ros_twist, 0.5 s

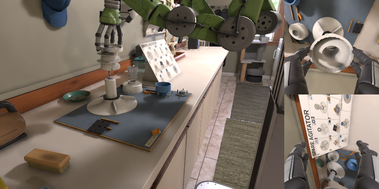R 488 -287 1225, 47 0 -88, -88 1 -47, 126, tips 18 -74 147, 18 74 147, -18 74 147, -18 -74 147. L 579 221 1212, 19 1 -98, -15 99 -2, 99, tips 19 57 147, 18 -59 147, -18 -57 147, -18 56 147. Base. Camera 79 870 1299, 44 -82 -36, -89 -46 -3

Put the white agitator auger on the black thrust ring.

right_twist: {linear: {x: 0.001, y: -0.001, z: 0.000}, angular: {x: 0.00, y: 0.00, z: 0.00}}
right_gripper: {position: 0.126}
right_thumb: {thumb_x: 0.000, thumb_y: 0.000, thumb_z: 0.000}
right_index: {index_x: 0.000, index_y: 0.000, index_z: 0.000}
right_middle: {middle_x: 0.000, middle_y: 0.000, middle_z: 0.000}
right_ring: {ring_x: 0.000, ring_y: 0.000, ring_z: 0.000}
left_twist: {linear: {x: 0.065, y: -0.052, z: -0.026}, angular: {x: 0.01, y: 0.36, z: -0.16}}
left_gripper: {position: 0.084}
left_thumb: {thumb_x: 0.000, thumb_y: 0.000, thumb_z: 0.000}
left_index: {index_x: 0.000, index_y: 0.000, index_z: 0.000}
left_middle: {middle_x: 0.000, middle_y: 0.000, middle_z: 0.000}
left_ring: {ring_x: 0.000, ring_y: 0.000, ring_z: 0.000}
cmd_vel: {linear: {x: 0.000, y: 0.000}, angular: {z: 0.000}}
